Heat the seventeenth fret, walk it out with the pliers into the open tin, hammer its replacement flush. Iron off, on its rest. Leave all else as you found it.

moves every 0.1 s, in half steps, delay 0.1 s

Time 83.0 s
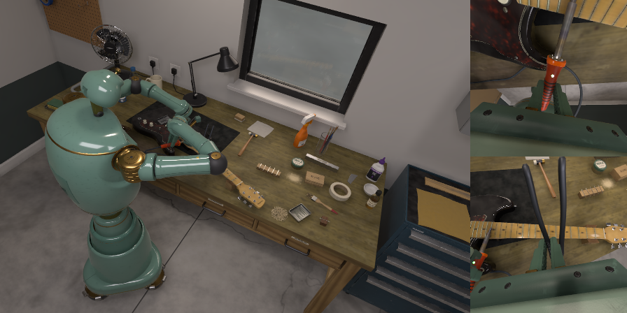C543 R489758540550579535579475444009e505712463 L445781558472592474568500427019e394721601

L507500508
L507500508
L505500504
hold
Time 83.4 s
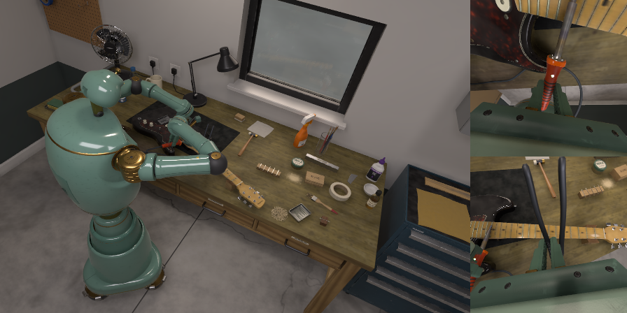C543 R489758540550579535579475444009e505712463 L447781559472592473568500427019e395721600

hold
hold
hold
hold
hold
L498500499
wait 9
L498500499
hold
hold
hold
hold
hold
hold
hold
L498500499
hold
hold
hold
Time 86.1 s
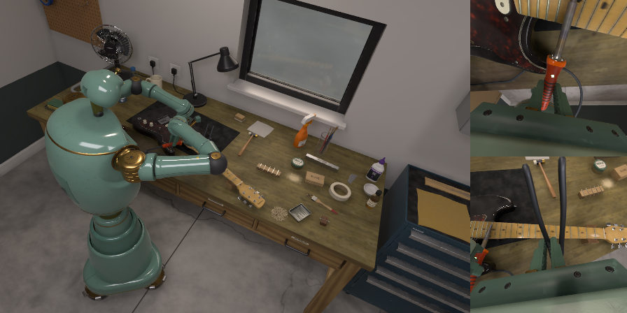C543 R489758540550579535579475444009e505712463 L447781560472592474568500427019e395721600

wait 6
L498500499
hold
hold
hold
hold
L501500503
L506500505
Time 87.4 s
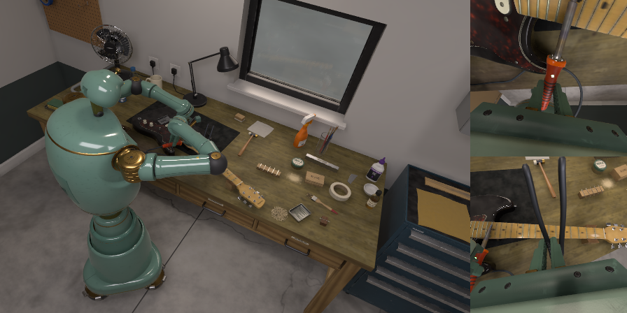C543 R489758540550579535579475444009e505712463 L447782560472592474568500427019e395721600

L509500509
L507500508
L505500504
hold
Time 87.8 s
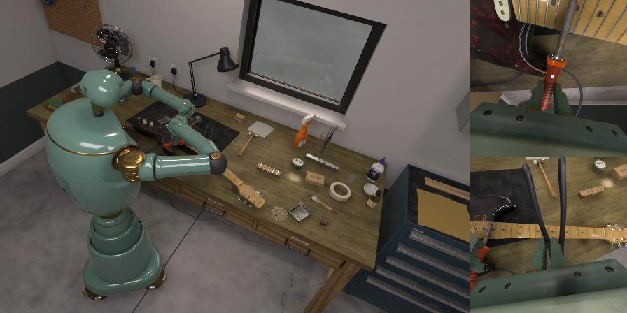C543 R489758540550579535579475444009e505712463 L448782561472592473568500427019e396721599

hold
hold
L497500501
hold
hold
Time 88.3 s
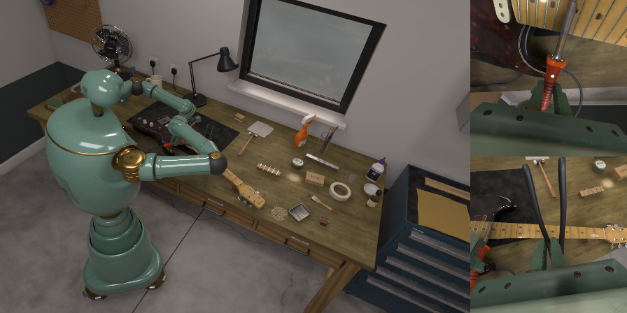C543 R489758540550579535579475444009e505712463 L449782561472592473568500427019e396721599

hold
hold
hold
hold
hold
hold
hold
L498500499
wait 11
L498500499
hold
hold
hold
hold
hold
hold
hold
hold
hold
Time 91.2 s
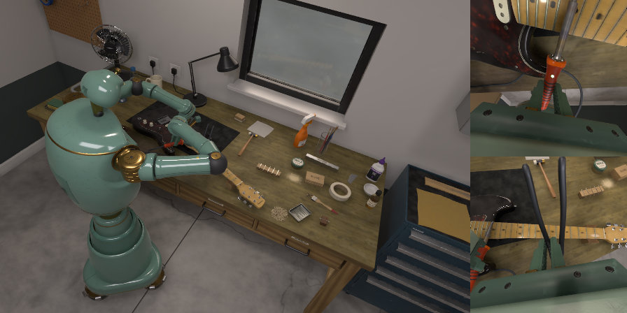C543 R489758540550579535579475444009e505712463 L449782561472592474568500427019e396722599

hold
L498500499
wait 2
L498472499
L493446501499502502500
L477442511501508498500
